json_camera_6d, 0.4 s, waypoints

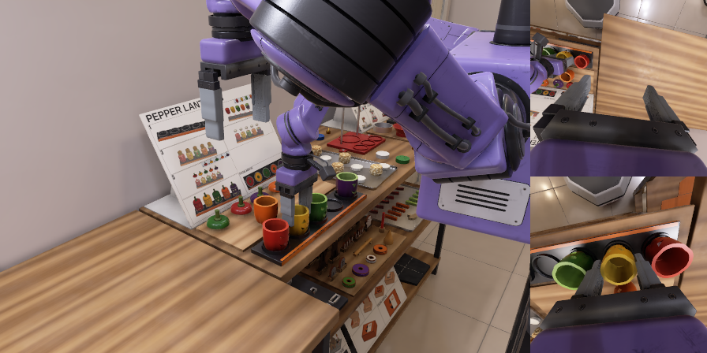R 72 86 962, 2 91 42, -63 34 -70, 55. L -39 -83 634, 2 91 42, -62 34 -70, 94. Base. Camera 1341, -2 -91 -42
{"right": {"position": [0.072, 0.086, 0.962], "rotation": [0.779, 0.248, -0.576, -0.627, 0.335, -0.703], "gripper": 0.055}, "left": {"position": [-0.039, -0.083, 0.634], "rotation": [0.781, 0.246, -0.574, -0.624, 0.340, -0.703], "gripper": 0.094}, "base": [0.000, 0.000, 0.000]}

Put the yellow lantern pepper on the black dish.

{"right": {"position": [0.072, 0.086, 0.962], "rotation": [0.784, 0.245, -0.570, -0.620, 0.338, -0.708], "gripper": 0.066}, "left": {"position": [-0.039, -0.083, 0.634], "rotation": [0.781, 0.246, -0.574, -0.624, 0.340, -0.703], "gripper": 0.094}, "base": [0.000, 0.000, 0.000]}
